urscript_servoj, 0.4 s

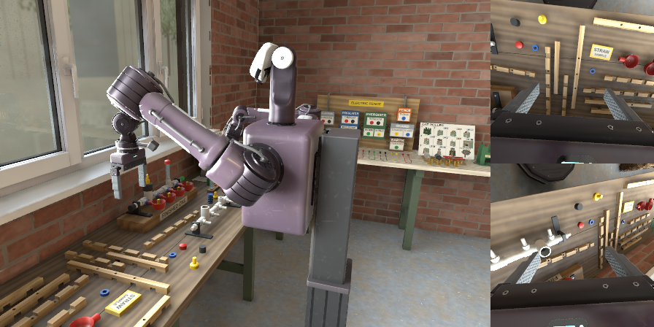R joints 43 101 -40 112 -69 34 119, 398 -367 257, 16 51 -85, 6 85 52, 110. L joints 129 14 -118 87 -75 38 158, 511 62 324, 0 0 -100, 0 100 0, 110. Torso joints 741. Base. Camera -150 905 692, 31 -91 -27, -95 -32 2
servoj([0.7526, 1.7566, -0.7049, 1.9590, -1.2098, 0.5972, 2.0804]) # right
rq_move(0) # right
servoj([2.2449, 0.2474, -2.0599, 1.5185, -1.3132, 0.6626, 2.7657]) # left
rq_move(0) # left
set_torso([0.741])
set_base([0.000, 0.000, 0.0000])

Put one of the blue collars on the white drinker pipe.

servoj([0.9637, 1.4947, -0.9595, 1.8850, -1.2223, 0.5343, 1.9742]) # right
servoj([2.2427, 0.2488, -2.0596, 1.5216, -1.3114, 0.6594, 2.7684]) # left
set_torso([0.742])
set_base([0.000, 0.000, 0.0003])
